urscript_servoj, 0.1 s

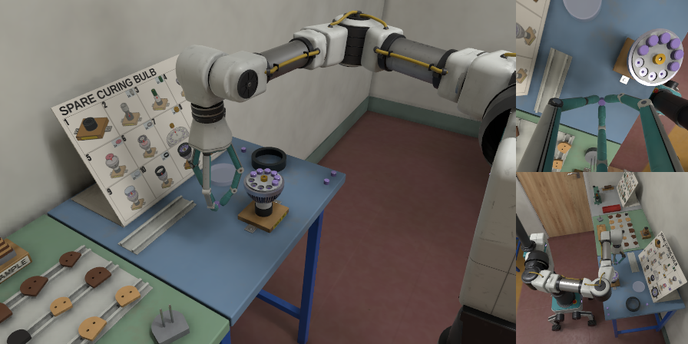R joints 96 24 -88 108 92 -92 -90, 544 13 95, -2 -1 -100, -99 10 2, 12, tips 0 -13 199, 11 6 199, -11 6 199. Torso joints 283. Base. Camera 100 528 644, 45 -69 -57, -83 -55 0
servoj([1.6785, 0.4140, -1.5399, 1.8879, 1.6100, -1.6108, -1.5660])
rq_move(237)
set_thumb([0.000, -0.013, 0.199])
set_index([0.011, 0.006, 0.199])
set_middle([-0.011, 0.006, 0.199])
set_torso([0.283])
set_base([0.000, 0.000, 0.0000])

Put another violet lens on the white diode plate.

servoj([1.7119, 0.5377, -1.5065, 1.9799, 1.6706, -1.6651, -1.5936])
rq_move(255)
set_thumb([0.000, -0.011, 0.199])
set_index([0.007, 0.004, 0.198])
set_middle([-0.008, 0.004, 0.198])
set_base([0.000, 0.000, 0.0001])
